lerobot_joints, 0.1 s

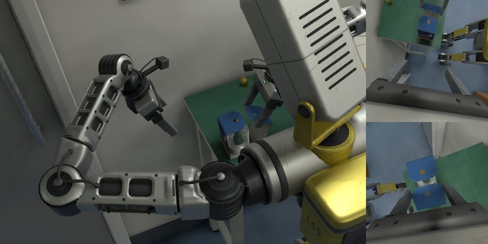R joints 110 38 -114 122 -81 43 -1, 369 -22 121, 8 48 -87, 99 -17 0, 79. L joints 100 69 -81 113 -61 89 -48, 371 223 224, -4 -42 -91, -100 9 0, 96. Torso joints 355. Base. Camera -425 404 1024, 68 -19 -71, -38 -92 -12
{"right_j1.pos": 110.4, "right_j2.pos": 37.7, "right_j3.pos": -113.8, "right_j4.pos": 122.1, "right_j5.pos": -81.2, "right_j6.pos": 43.1, "right_j7.pos": -0.7, "right_grip.pos": 72, "left_j1.pos": 100.3, "left_j2.pos": 69.5, "left_j3.pos": -81.3, "left_j4.pos": 113.3, "left_j5.pos": -60.5, "left_j6.pos": 88.6, "left_j7.pos": -47.5, "left_grip.pos": 88, "t1.pos": 354.8, "forward.pos": 0.0, "left.pos": 0.0, "turn_left.pos": 0.0}

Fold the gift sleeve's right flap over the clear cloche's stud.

{"right_j1.pos": 110.3, "right_j2.pos": 36.9, "right_j3.pos": -113.1, "right_j4.pos": 121.6, "right_j5.pos": -81.2, "right_j6.pos": 42.7, "right_j7.pos": 0.0, "right_grip.pos": 70, "left_j1.pos": 100.3, "left_j2.pos": 69.5, "left_j3.pos": -81.3, "left_j4.pos": 113.3, "left_j5.pos": -60.5, "left_j6.pos": 88.6, "left_j7.pos": -47.5, "left_grip.pos": 88, "t1.pos": 354.8, "forward.pos": -0.1, "left.pos": 0.0, "turn_left.pos": 0.0}
